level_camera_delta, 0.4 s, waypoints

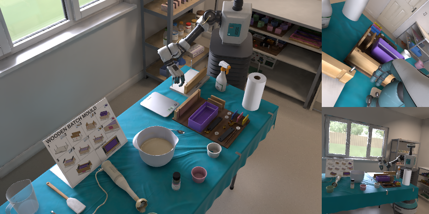R 114 1308 1684, 2 100 -5, 75 -5 -66, 27, tips 15 26 124, 24 68 125, 6 68 125, -10 40 66, -22 39 60. Base. Camera 1434, 0 67 74, 100 0 0

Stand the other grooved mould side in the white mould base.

R548524399505495502500t500500499i500499500m500500499r500500500l500500500 B500500500
